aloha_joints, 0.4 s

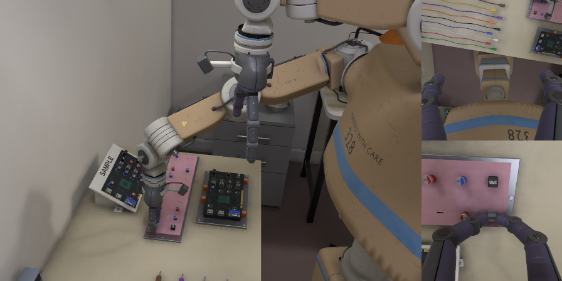R joints 79 -4 -135 23 -57 33 53, 509 -223 33, 0 0 -100, 21 98 0, 7, tips 0 -12 145, 0 12 146. L joints 158 -16 -133 74 -31 78 -72, 347 9 470, 0 0 -100, 0 -100 0, 126, tips 0 75 146, 0 -74 147. Torso joints 570. Base. Camera 493 626 848, -12 -83 -54, -99 11 6
[2.758, -0.275, -2.322, 1.290, -0.547, 1.358, -1.259, 1.00, 0.000, 0.075, 0.146, 0.000, -0.074, 0.147, 1.371, -0.062, -2.348, 0.399, -1.000, 0.573, 0.928, 0.06, 0.000, -0.012, 0.145, 0.000, 0.012, 0.146, 0.570, 0.000, 0.000, 0.000]

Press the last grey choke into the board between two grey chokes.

[2.757, -0.273, -2.318, 1.297, -0.550, 1.351, -1.258, 1.00, 0.000, 0.075, 0.146, 0.000, -0.074, 0.147, 1.479, 0.263, -1.987, 0.967, -1.146, 0.160, 0.969, 0.00, 0.000, -0.003, 0.142, 0.000, -0.001, 0.140, 0.572, 0.000, 0.000, 0.000]
